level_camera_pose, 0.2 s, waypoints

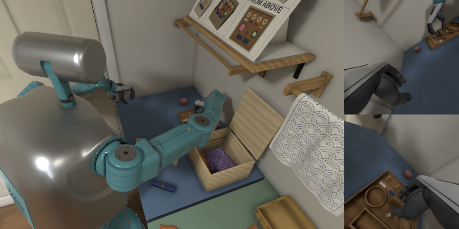R 161 769 851, 0 100 0, -38 0 92, 25, tips 15 27 124, 21 66 126, 4 67 125. L -231 702 905, 12 98 13, -66 18 -73, 28, tips 15 -25 124, 21 -68 125, 4 -68 125. Base. Camera 807, 1 67 75, 100 -2 0
R540692463500600500462500592025t500500500i500500500m500500500 L442676476512598513434518427028t500500500i500500500m500500500 B500500500

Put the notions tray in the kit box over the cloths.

R540694463500600500462500592024i500501500 L442675476512598513434518427027
